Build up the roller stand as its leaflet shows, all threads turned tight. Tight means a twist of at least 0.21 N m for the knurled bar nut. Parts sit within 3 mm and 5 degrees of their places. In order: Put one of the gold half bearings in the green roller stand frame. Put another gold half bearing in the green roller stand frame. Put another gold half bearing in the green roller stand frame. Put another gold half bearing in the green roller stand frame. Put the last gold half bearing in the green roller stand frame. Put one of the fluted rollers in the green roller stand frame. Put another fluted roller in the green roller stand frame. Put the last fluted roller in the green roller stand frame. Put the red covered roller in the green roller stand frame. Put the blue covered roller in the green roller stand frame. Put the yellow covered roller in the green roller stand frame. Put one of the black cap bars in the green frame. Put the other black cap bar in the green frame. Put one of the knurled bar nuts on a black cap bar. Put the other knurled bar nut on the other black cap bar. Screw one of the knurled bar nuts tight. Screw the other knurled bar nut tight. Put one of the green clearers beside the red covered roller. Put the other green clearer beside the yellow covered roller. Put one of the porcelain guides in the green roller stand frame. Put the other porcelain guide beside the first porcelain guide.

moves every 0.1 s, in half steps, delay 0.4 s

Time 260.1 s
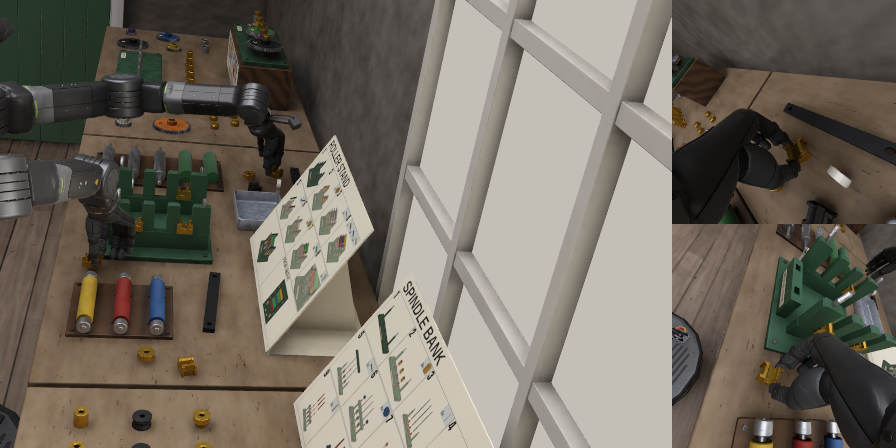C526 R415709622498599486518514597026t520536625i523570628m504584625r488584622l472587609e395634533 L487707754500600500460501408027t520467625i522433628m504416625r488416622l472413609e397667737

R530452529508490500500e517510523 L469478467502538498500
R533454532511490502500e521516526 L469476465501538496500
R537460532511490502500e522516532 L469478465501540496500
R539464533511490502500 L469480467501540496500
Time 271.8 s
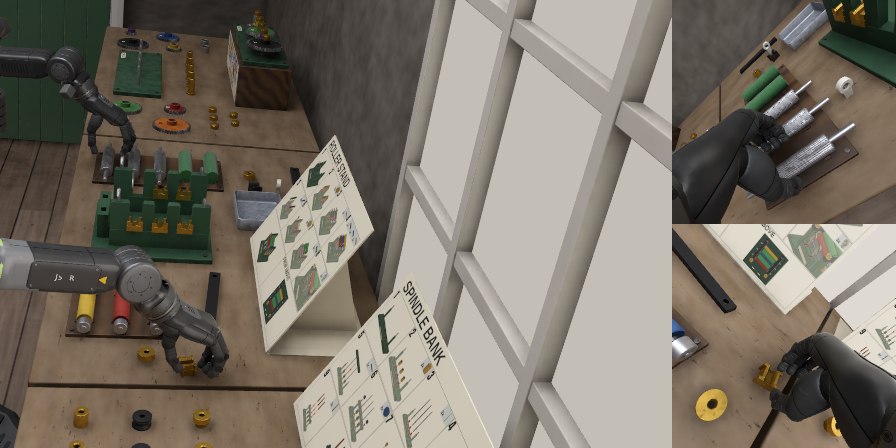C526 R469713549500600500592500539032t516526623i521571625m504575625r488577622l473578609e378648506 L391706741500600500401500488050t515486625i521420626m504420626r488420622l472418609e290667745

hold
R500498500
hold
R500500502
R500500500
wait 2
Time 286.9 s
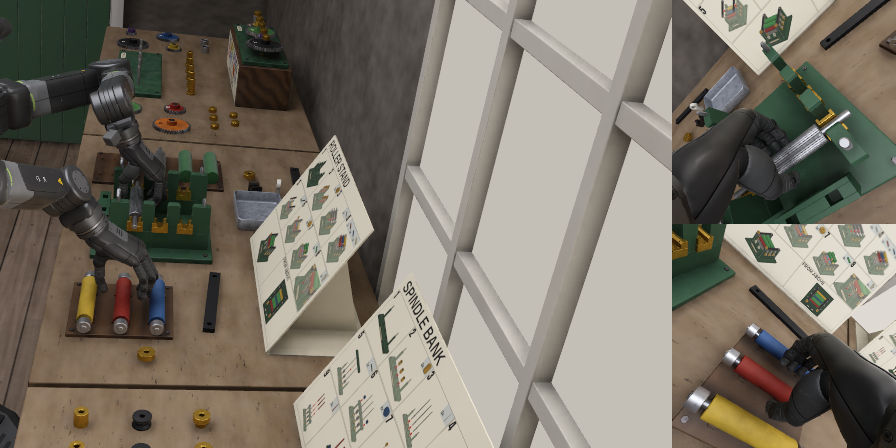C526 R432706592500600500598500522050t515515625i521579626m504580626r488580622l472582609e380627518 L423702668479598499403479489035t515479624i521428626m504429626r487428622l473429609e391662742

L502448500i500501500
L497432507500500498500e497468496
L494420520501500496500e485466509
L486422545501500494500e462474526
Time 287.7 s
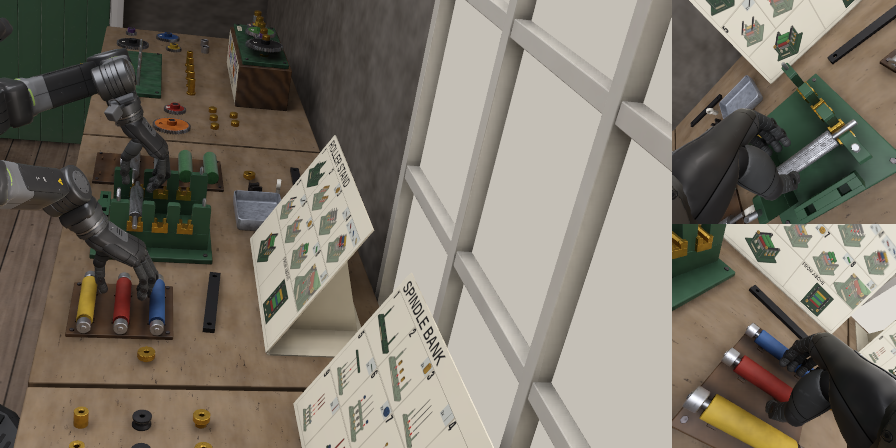C526 R432706592500600500598500522050t515515625i521579626m504580626r488580622l472582609e380627518 L423687670480598499403480489035t515479624i521429625m504428626r487428621l473426610e390656742

L473506607500500492500
L473514605500498492500
L475520603501498494500
L477526602501500494500
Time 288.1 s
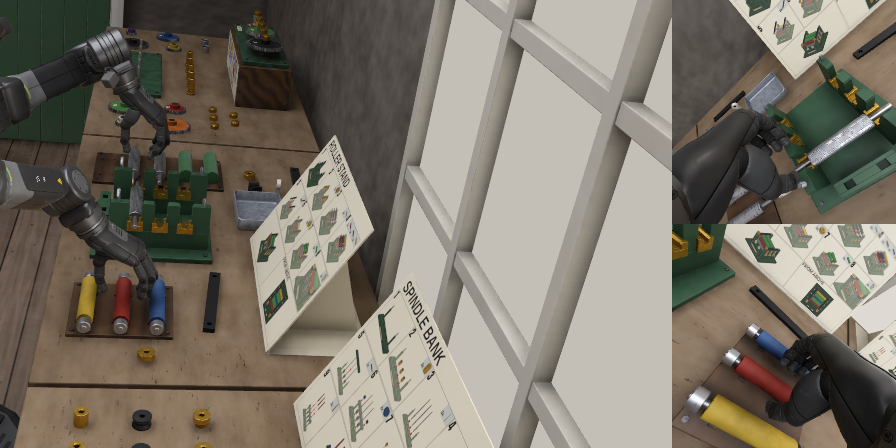C526 R432705592500600500598500522050t515515625i521579626m504580626r488580622l472582609e380627518 L419678688485599500402485489035t515479624i521429625m504428626r487428621l473426610e374657753

L476532600502500491500e376532501
L476540596502500491500e382534492
L475546594500500492500
L478554588501500494500
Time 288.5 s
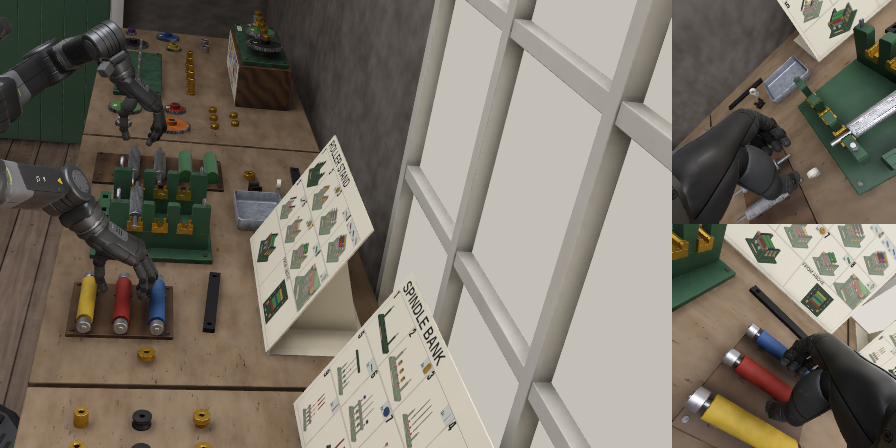C526 R432705592500600500598500522050t515515625i521579626m504580626r488580622l472582609e380627518 L414681710490599499401490489035t515479624i521429625m504428626r487428621l473426610e347664761

L480562577501498494500
L486564554501498494500e441520479
L491556528e462514485
L498536509502500498500
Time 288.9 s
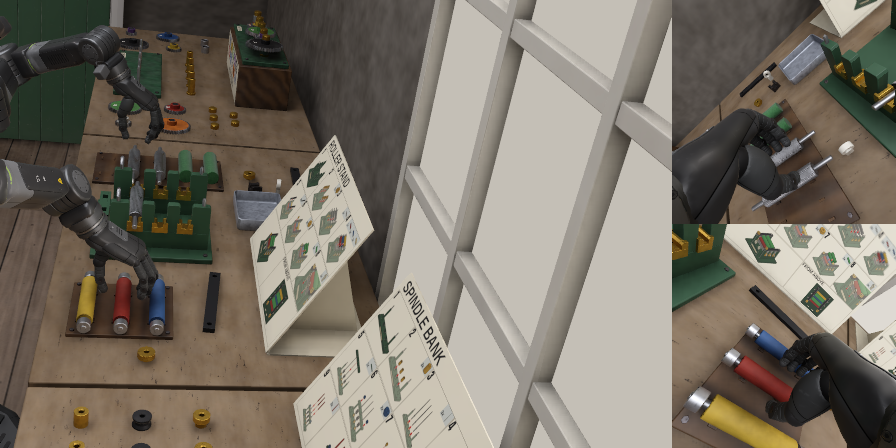C526 R432705592500600500598500522050t515515625i521579626m504580626r488580622l472582609e380627518 L410690731495600499401495489035t515479624i521429625m504428626r487428621l473426610e322670759

L498516500
hold
hold
hold
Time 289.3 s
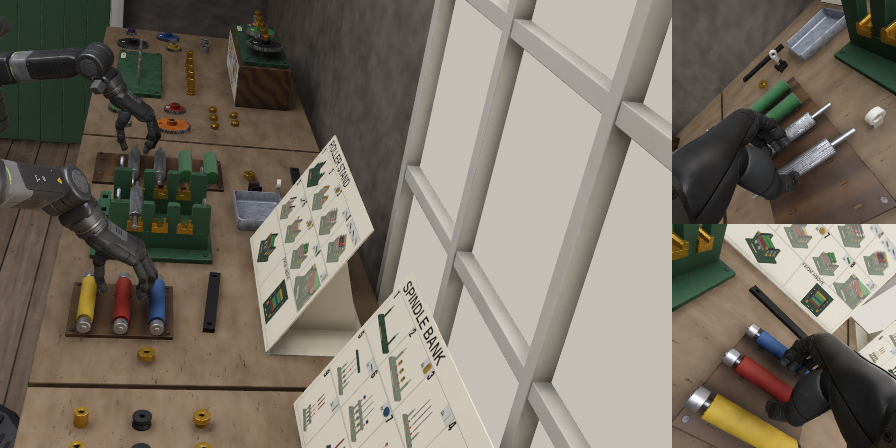C526 R432705592500600500598500522050t515515625i521579626m504580626r488580622l472582609e380627518 L407703744499600499401499488035t515479624i521429625m504428626r487428621l473426610e309674755

L496514499500500498500t500503500i500497500m500498499r500497500l500497500
L494530499
L494536499m500498500
L498530498500498500500
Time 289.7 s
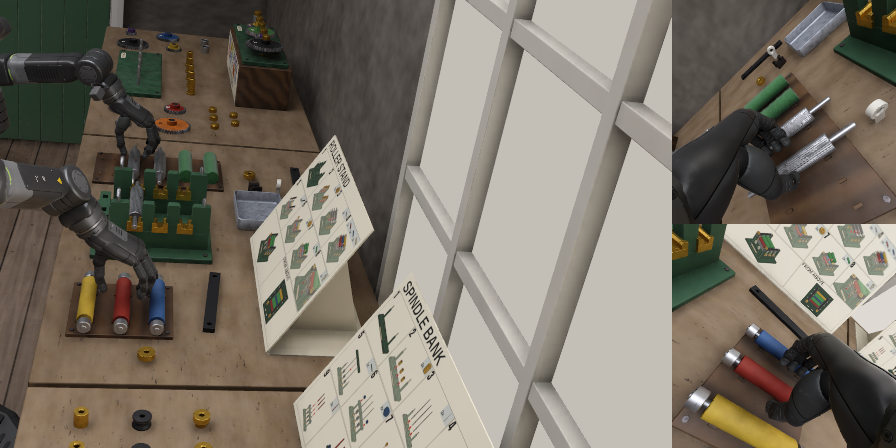C526 R432705592500600500598500522050t515515625i521579626m504580626r488580622l472582609e380627518 L407705744499600500401499488035t515479624i521429625m504428626r487428621l473426610e307674755

L500518498
hold
hold
Lt500497500i500502500m500503500r500502500
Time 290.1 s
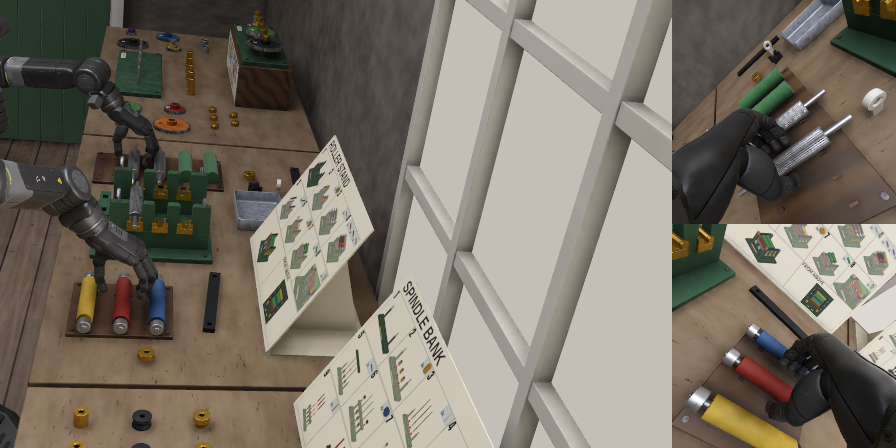C526 R432705592500600500598500522050t515515625i521579626m504580626r488580622l472582609e380627518 L406711744500600500401500488041t515481624i521426625m504425625r487425621l473423610e305674754

Lt500491500i500508500m500509500r500508500l500506500
Lt500488500i500511500m500512500r500512500l500510500
Lt500497500i500503500m500501500r500506500
Lt502484496i499507498m500503498r500504500l500506499
Lt504469487i499515494m500507496r501504499
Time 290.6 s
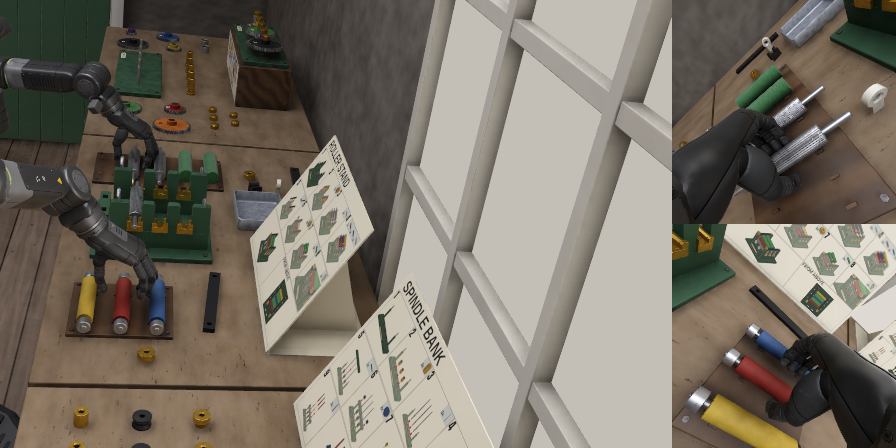C526 R432705592500600500598500522050t515515625i521579626m504580626r488580622l472582609e380627518 L406713744500600500401500487040t515481624i521426625m504426625r487425621l473423610e305674754

L498494500t505460480i499522492m501512496r501506498
L500482500m501511496r501507498
L500466498t504462481i499524491m501513495l499502500e509506502
L501444494i499525490
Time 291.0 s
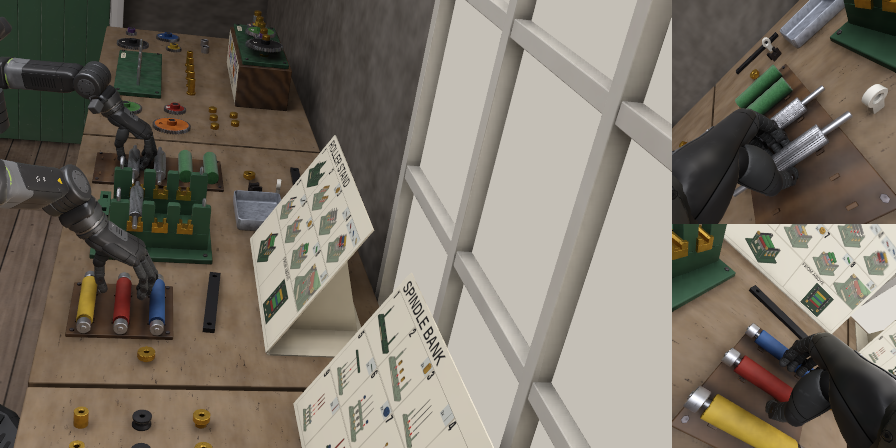C526 R432705592500600500598500522050t515515625i521579626m504580626r488580622l472582609e380627518 L406713744500600500401500487024t515472624i521433625m504433625r487434622l473433609e305674754

L503424485t502464482m500513495
L515416461501500504500t501466483i501524491
L526418434499502506500t501467485i502523492m500511496e583484529
L533430414500502508500t500468485i501522492m501510496r500504499e599482530
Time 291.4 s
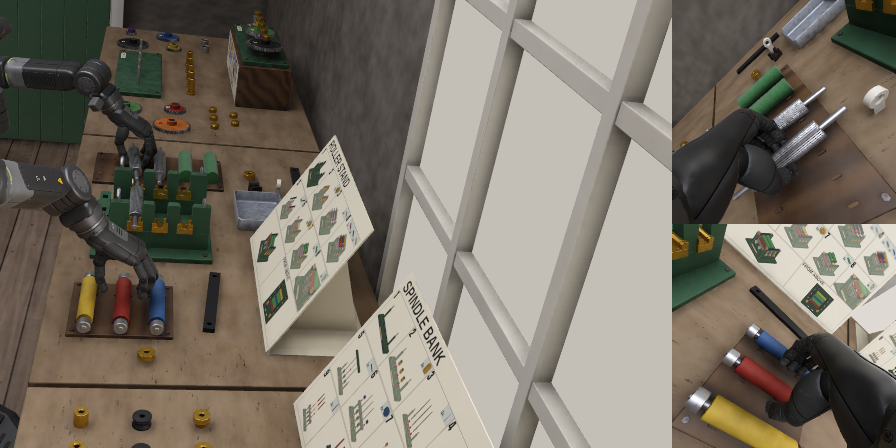C526 R432705592500600500598500522050t515515625i521579626m504580626r488580622l472582609e380627518 L406711744500600500401500487020t517468623i520433625m504434625r488435621l473435609e305674754

L537438405500500508500t500469486i499521493e615472525
L538448399500500508500t499471487i499519493m501509496e626474519
L538450399499500506500t499472488i499519494m500509497
L537458397499500506500t499473489
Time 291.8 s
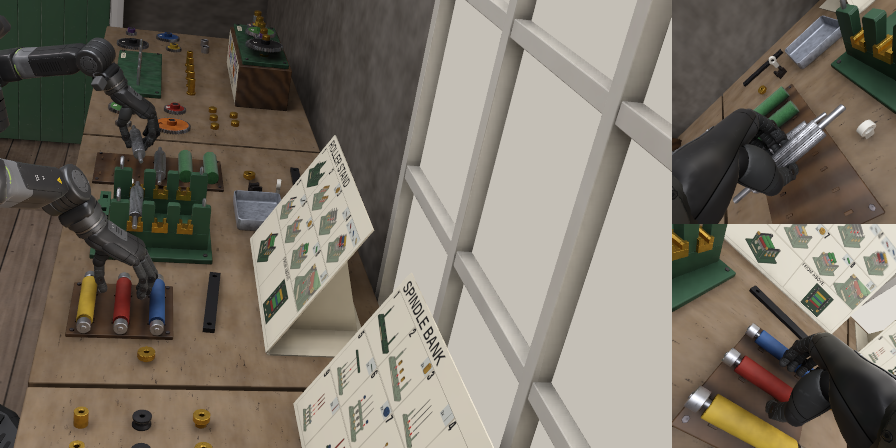C526 R432705592500600500598500522050t515515625i521579626m504580626r488580622l472582609e380627518 L409696737498600500401498487020t517469623i521433625m504435625r488436621l472436609e315672758

L539464395500500508500t499473489i499518494
L539468393500500508500t498474489
L539472393499500506500t498474490m501508497
L539480393497500507500i500517495
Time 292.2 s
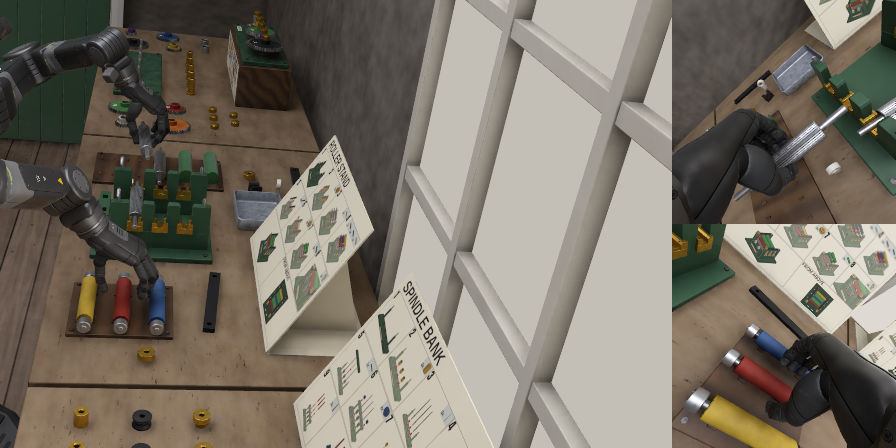C526 R432705592500600500598500522050t515515625i521579626m504580626r488580622l472582609e380627518 L417686717492600499401492488020t517469623i521433625m504435625r488436622l472436609e341666761

L539486395497500507500e610466436
L537502397499502506500
L535516406499502506500
L523532437
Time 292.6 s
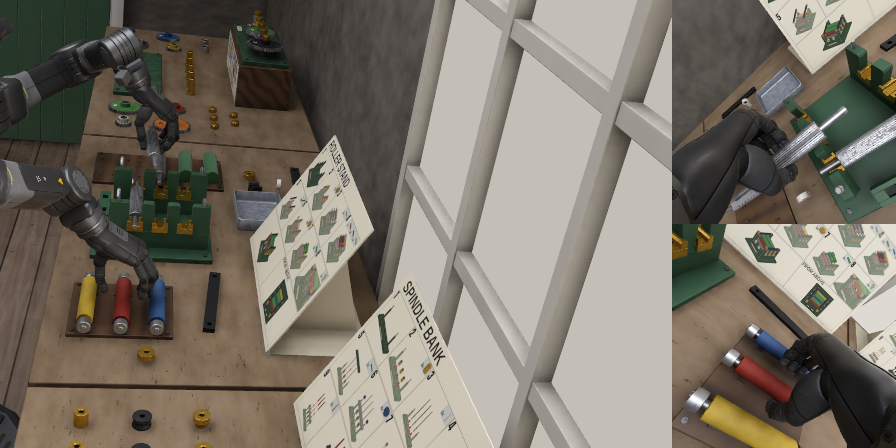C526 R432706592500600500598500522050t515515625i521579626m504580626r488580622l472582609e380627518 L425680695486599499402486487020t516469624i521433625m504435625r487436622l472436609e370659755

L510536470498500502500
L500522492
L498504498500500500500
hold
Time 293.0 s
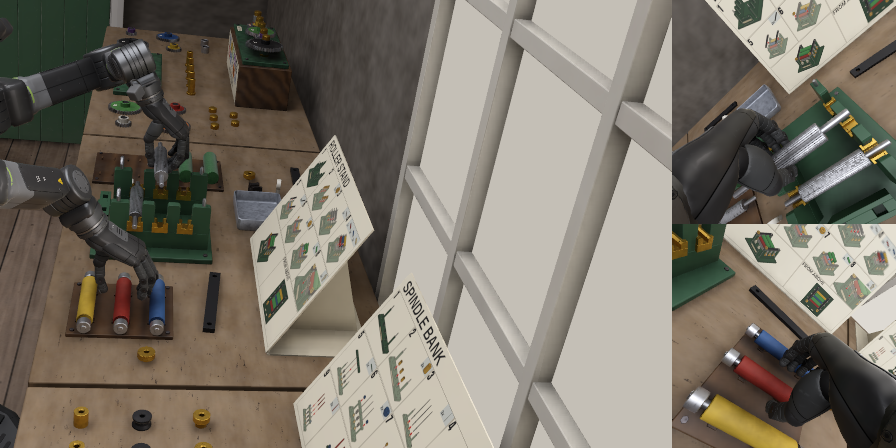C526 R432705592500600500598500522050t515515625i521579626m504580626r488580622l472582609e380627518 L433681674481598498403481488021t515470624i521434625m504435625r487435622l472436609e390654742

hold
L498504500t499475490i499515495
L496518501502502500500
L496534501
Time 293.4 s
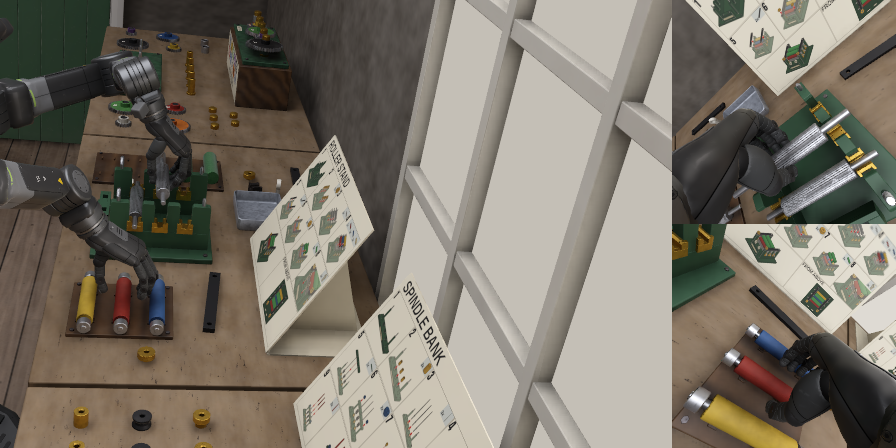C526 R432705592500600500598500522050t515515625i521579626m504580626r488580622l472582609e380627518 L435687670479598497403479488021t515470624i521434625m504435625r487435622l472436609e393656739

L498542500t499473490i500516495
L498542500
L498536498
L498528498e497510505
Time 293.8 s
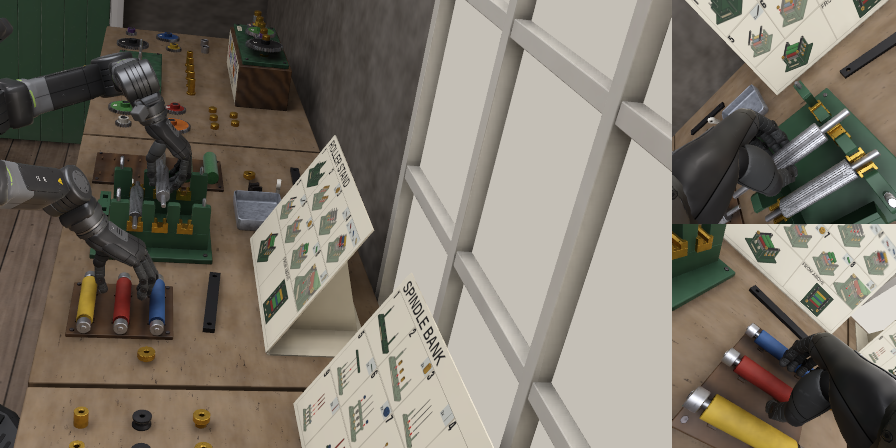C526 R432705592500600500598500522050t515515625i521579626m504580626r488580622l472582609e380627518 L435689670480598498403479489021t515470624i521434625m504435625r487435622l472436609e393657740

L498518498e498500500
hold
L498496498
Lt499474490i499514495
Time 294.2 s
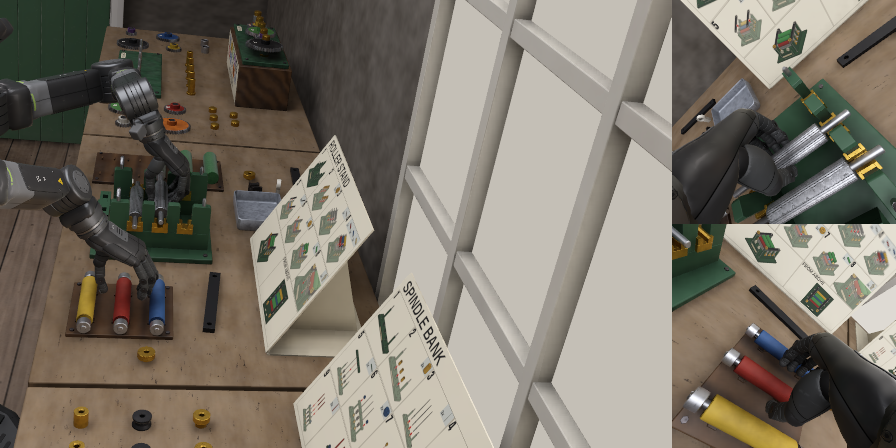C526 R432705592500600500598500522050t515515625i521579626m504580626r488580622l472582609e380627518 L435699670479598499403479489021t515470624i521434625m504435625r487435622l472436609e392662741

hold
L498500500t499481494i500511497m500506498r500504499
Lt500493498i500504499m500502499r500501500
Lt500501500i500499500m500499500r500499500l500499500
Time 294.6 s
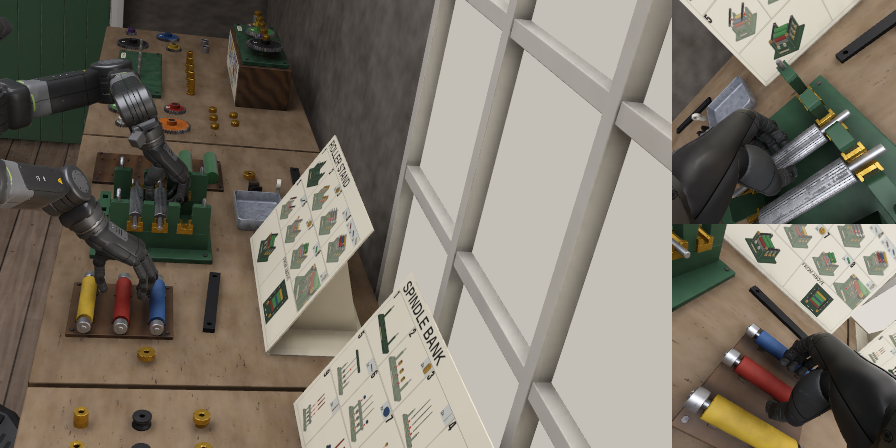C526 R432705592500600500598500522050t515515625i521579626m504580626r488580622l472582609e380627518 L435702670480598498403480489020t514470624i521435625m504435625r487435622l472436609e392662741

Lt500501500i500499500m500498500r500498500l500498500
Lt500501500i500498500m500498500r500498500l500497500
Lt500502500i500498500m500497500r500497500l500497500
L498498498t500506500i500495500m500495500r500494500l500493500
Li500496500l500493500
Lm500498500
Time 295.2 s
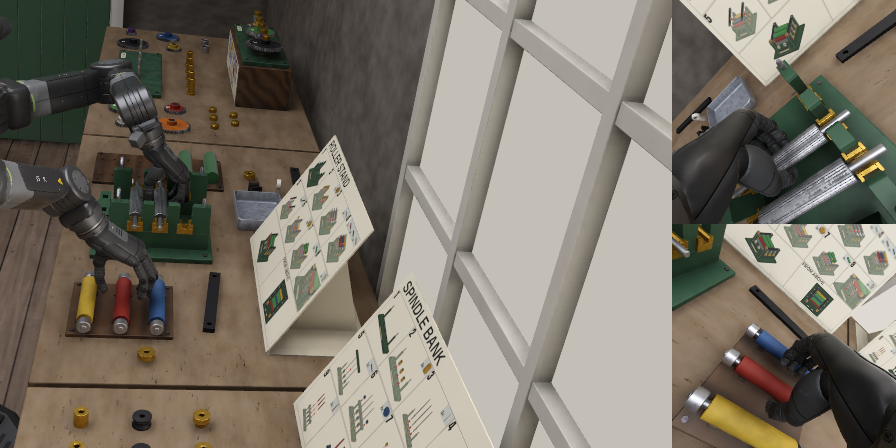C526 R432706592500600500598500522050t515515625i521579626m504580626r488580622l472582609e380627518 L435702670480598499403480489024t515473624i521433625m504433625r487434622l472435609e392662742

Ll500497500
L498496498
L500484500
L502472500r500501500
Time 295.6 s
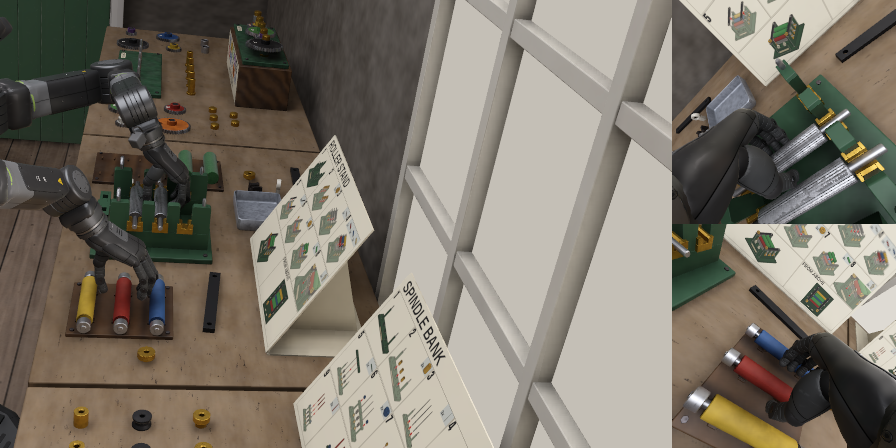C526 R432706592500600500598500522050t515515625i521579626m504580626r488580622l472582609e380627518 L435702670479598499403479489033t514477624i521429625m504429625r487428622l472428609e392662741

L502456500
L500442500
L498428511502498498500
L493420528501500496500
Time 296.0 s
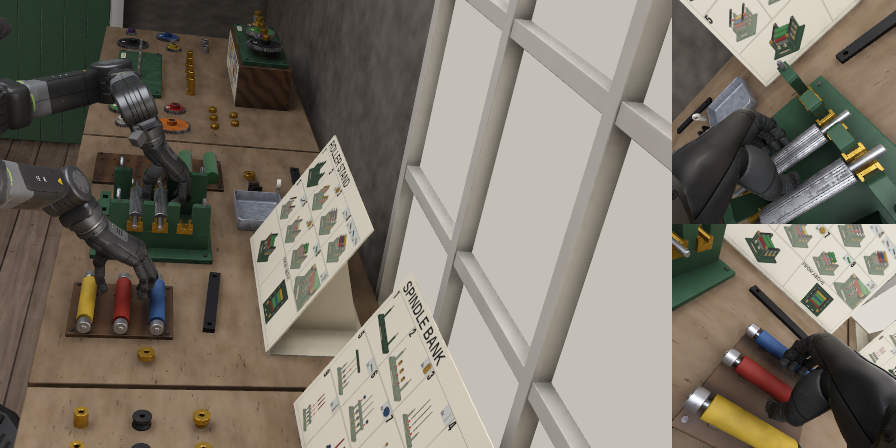C526 R432705592500600500598500522050t515515625i521579626m504580626r488580622l472582609e380627518 L435701670479598499403479489035t514479624i521428625m504428625r487427622l472426609e392662741

L487432558501500494500
L481454583500500492500
L478478600500500492500
L479496604501500494500
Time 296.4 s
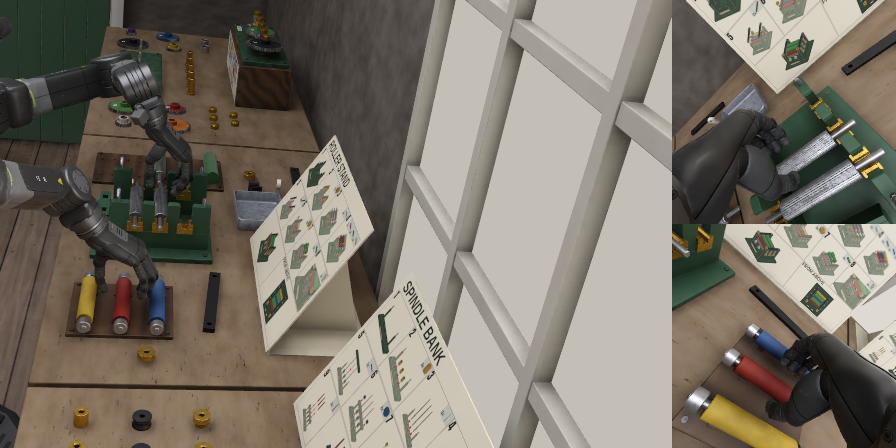C526 R432706592500600500598500522050t515515625i521579626m504580626r488580622l472582609e380627518 L435688672481598499403481489035t514479624i521428625m504428625r487428622l472425609e392658740

L479510602501500494500
L479518602501498494500
L480522599501498494500
L480526599501500494500
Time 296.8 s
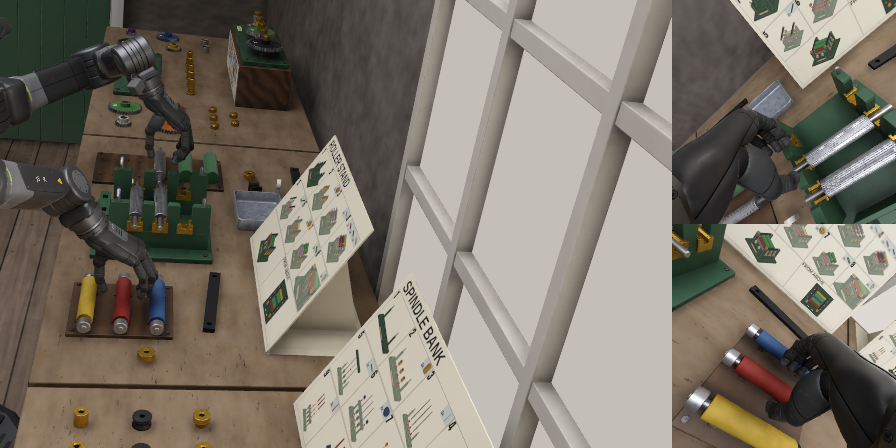C526 R432705592500600500598500522050t515515625i521579626m504580626r488580622l472582609e380627518 L432680690486599499402486489035t514479624i521428625m504428625r487428622l472425609e380657749

L480530597500500492500
L479536596502500491500e396516512
L479540594503500493500e407520503
L481542591501500494500
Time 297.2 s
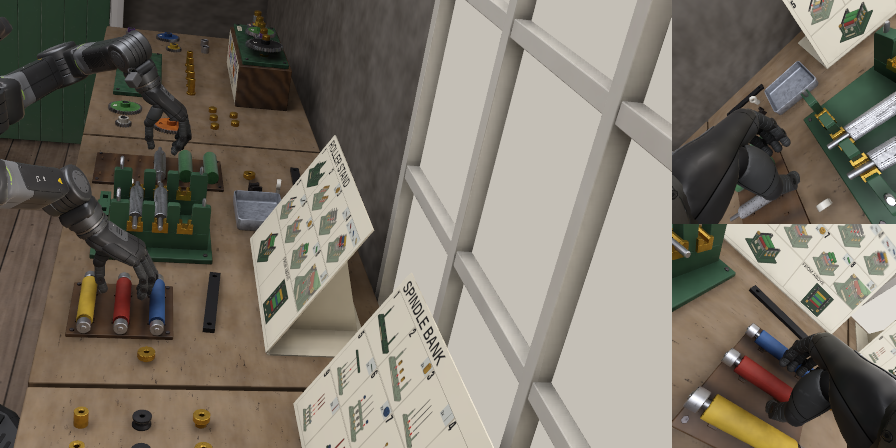C526 R432705592500600500598500522050t515515625i521579626m504580626r488580622l472582609e380627518 L428685711490600499401490488035t514479624i521428625m504428625r487428622l472425609e358663759

L482546587500498492500
L482548579
L488546553501500496500
L493540526501500496500
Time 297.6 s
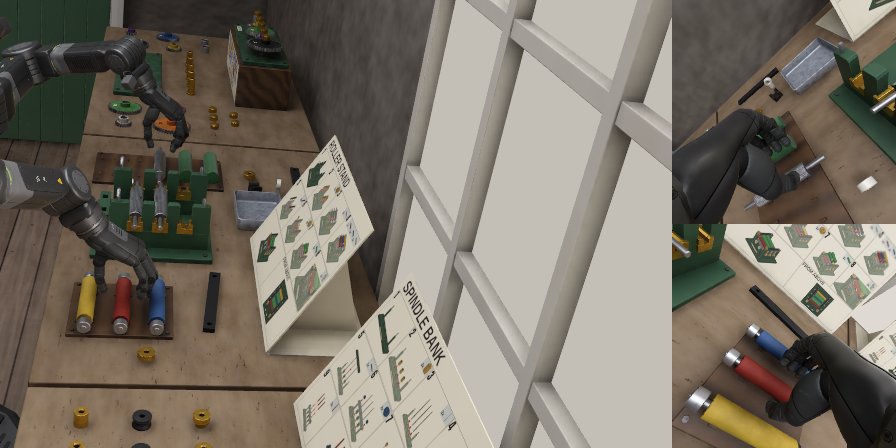C526 R432706592500600500598500522050t515515625i521579626m504580626r488580622l472582609e380627518 L424693732495600500401495488035t514479624i521428625m504428625r487428622l472425609e337666761

L497522507
hold
L498498498
hold
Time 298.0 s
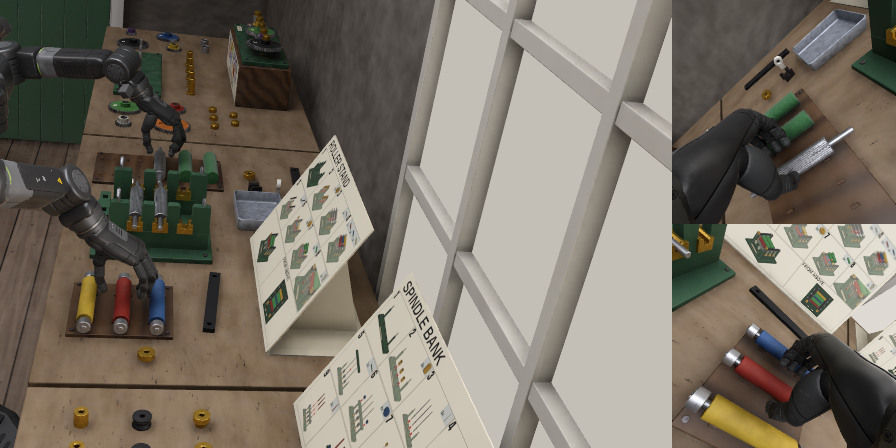C526 R432705592500600500598500522050t515515625i521579626m504580626r488580622l472582609e380627518 L422703746499600500401499488035t514479624i521428625m504428625r487428622l472425609e323668760

L498500498t501503500i500497500m500497500r500497500l500497500
L498514498
L496528499
L496534499500502500500
L498530498e496506499
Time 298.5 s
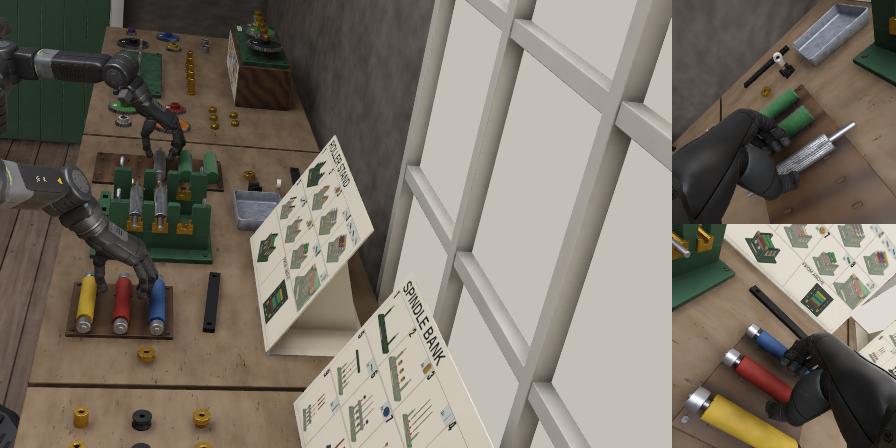C526 R432705592500600500598500522050t515515625i521579626m504580626r488580622l472582609e380627518 L422706746500600500401500487036t514479624i521428625m504428625r487428622l472425609e321668759

L498516500500500500500
hold
hold
Lm500497500
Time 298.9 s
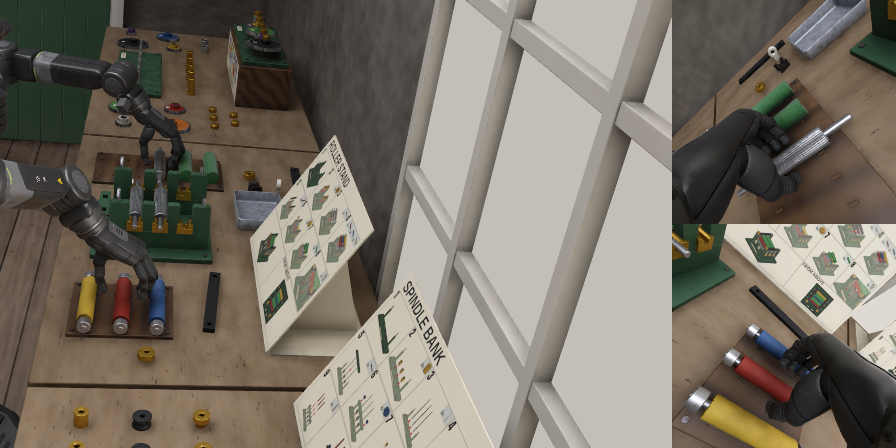C526 R432705592500600500598500522050t515515625i521579626m504580626r488580622l472582609e380627518 L421712746500600500401500488041t515481624i521425625m504425625r487425622l472423609e320667759

L500498498t500497500i500503500m500501500r500504500l500504500
Lt500491500i500508500m500508500r500509500l500510500
Lt500488500i500512500m500511500r500512500l500513500
L500498498t500492500i500508500m500506500r500505500l500505500
